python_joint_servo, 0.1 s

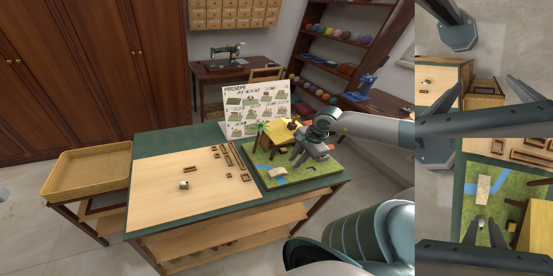R joints 99 101 -114 117 -103 72 -59, 378 -606 877, 12 -3 -99, 97 -21 12, 26. L joints 114 61 -89 122 -68 102 -116, 462 316 1150, 0 0 -100, 0 100 0, 128. Torso joints 715. Base. Head -27 41. Camera 128 -40 1448, 67 -34 -66, -45 -89 0
right.servo_j([1.735, 1.757, -1.985, 2.049, -1.790, 1.259, -1.024])
right.gripper.move(0.026)
left.servo_j([1.987, 1.058, -1.552, 2.128, -1.189, 1.782, -2.028])
left.gripper.move(0.128)
torso.move(0.715)
base.move(0.000, 0.000, 0.000)
head.move(-0.471, 0.724)

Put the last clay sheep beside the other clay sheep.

right.servo_j([1.726, 1.665, -1.952, 2.148, -1.792, 1.317, -0.801])
left.servo_j([1.987, 1.058, -1.552, 2.126, -1.190, 1.781, -2.029])
